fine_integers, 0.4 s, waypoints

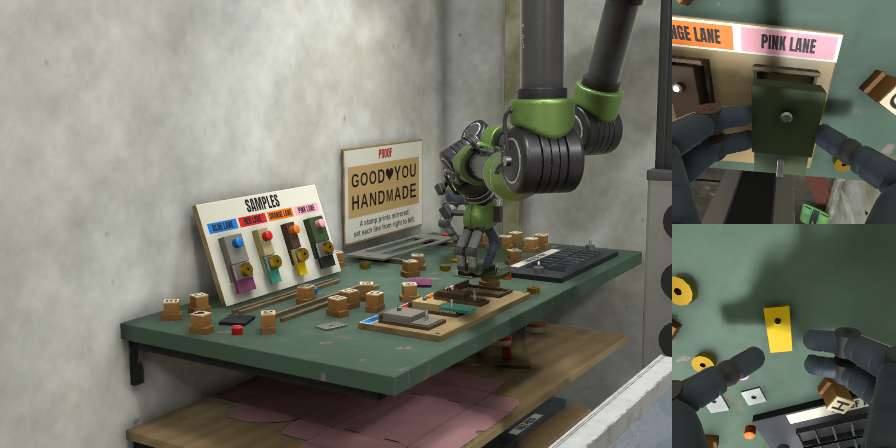R 498 -357 51, 0 -2 -100, -23 -97 2, 30, tips 0 -24 130, 12 23 131, -12 23 131. L 309 -63 50, 0 2 -100, 0 -100 -2, 44, tips 0 31 129, 12 -30 130, -12 -30 131. Base. Camera -499 1587 435, 56 -81 -16, -82 -57 -1
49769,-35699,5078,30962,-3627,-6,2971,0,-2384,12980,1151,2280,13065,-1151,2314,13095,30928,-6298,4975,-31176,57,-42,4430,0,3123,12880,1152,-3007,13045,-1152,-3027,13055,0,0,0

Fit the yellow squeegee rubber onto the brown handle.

49906,-35514,3443,30966,-3628,-4,2930,0,-2351,12937,1152,2292,13059,-1151,2268,13083,30989,-6041,3889,-31096,-9,-199,2946,0,2547,12709,1151,-2359,12854,-1152,-2575,12901,-1,4,-1
